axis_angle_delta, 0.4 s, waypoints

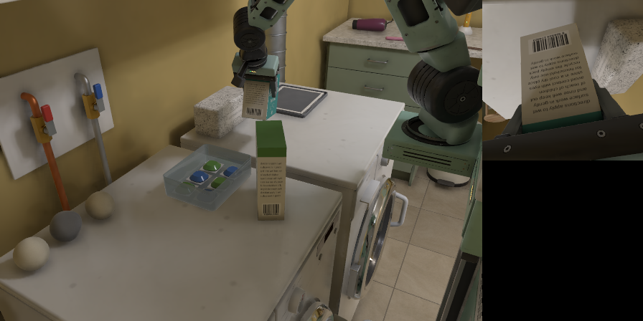R 676 -152 183, 14 -49 -86, 97 22 3, 69. Camera 177 785 591, 44 -74 -51, -86 -50 -3

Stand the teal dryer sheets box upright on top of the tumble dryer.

position: -2.1 -7.0 -6.7; rotation: -0.98 -0.11 0.14 13.5; gripper: 6.7
